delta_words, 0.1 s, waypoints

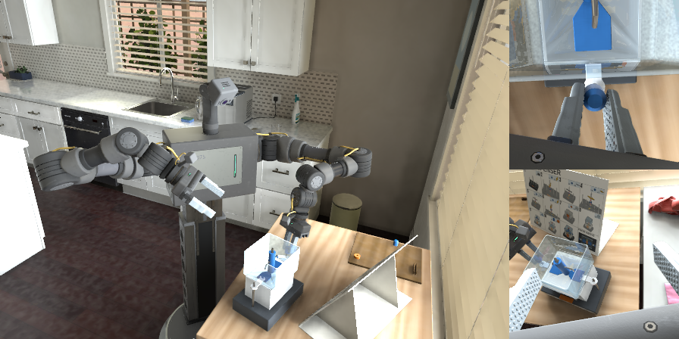R -94 526 900, 81 58 -11, -13 0 -99, 110. L 160 828 1094, -20 97 -16, -61 0 79, 20. Base. Camera 1016, 2 42 91, 100 -4 0

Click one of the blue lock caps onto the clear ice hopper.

R right 0 tipaway 0 L left 3 down 7 near 1 tipaway 0 close 20 B500500500
